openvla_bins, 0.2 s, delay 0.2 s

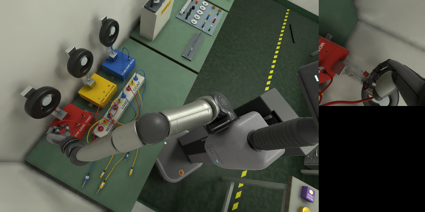R -412 79 634, -28 -67 69, -96 14 -25, 1, tips 15 30 90, 15 49 91, 6 37 53, -9 36 47. Base. Camera 891, 17 -35 -92

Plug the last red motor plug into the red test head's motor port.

126 135 145 137 130 129 2 128 128 128 128 128 128 128 128 128 128 128 128 128 128 128
